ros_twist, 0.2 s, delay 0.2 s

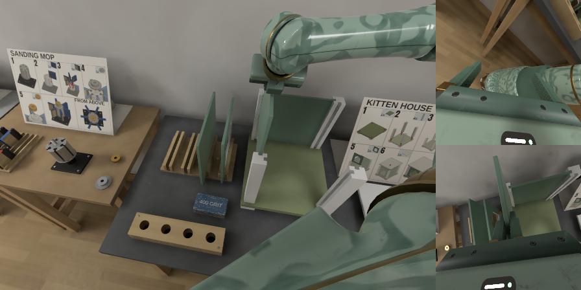R 426 -386 1185, 46 -38 -80, -65 -76 -1, 9. L 110 351 786, 54 -57 -62, -41 -82 40, 110. Base. Head -30 51. Camera 93 -38 1515, 55 -31 -78, -50 -87 0

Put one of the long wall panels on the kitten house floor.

right_twist: {linear: {x: -0.005, y: -0.004, z: -0.190}, angular: {x: 0.00, y: 0.00, z: 0.00}}
right_gripper: {position: 0.000}
left_twist: {linear: {x: 0.000, y: 0.000, z: 0.000}, angular: {x: 0.00, y: 0.00, z: 0.00}}
left_gripper: {position: 0.110}
cmd_vel: {linear: {x: 0.000, y: 0.000}, angular: {z: 0.00}}
head: {pan: 0.00, tilt: 0.00}
